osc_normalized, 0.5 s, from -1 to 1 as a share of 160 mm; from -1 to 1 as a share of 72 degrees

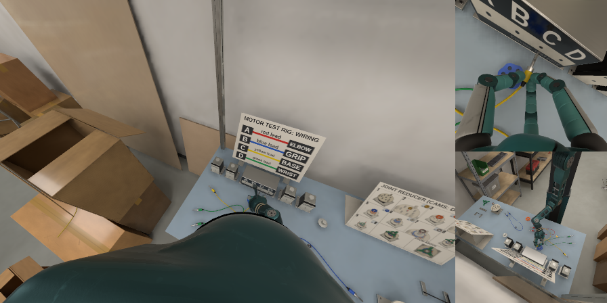R 431 -67 53, 56 -7 -83, -14 -99 -1, 5, tips 0 -21 150, 6 4 155, -3 2 153. Base. Camera 101 21 918, 57 17 -81, 29 -96 0

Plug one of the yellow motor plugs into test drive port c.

[0.045, -0.008, -0.004, -0.002, 0.006, 0.000, 0.71, 0.000, -0.016, 0.009, 0.020, 0.007, 0.020, -0.019, 0.006, 0.019, 0.000, 0.000, 0.000]
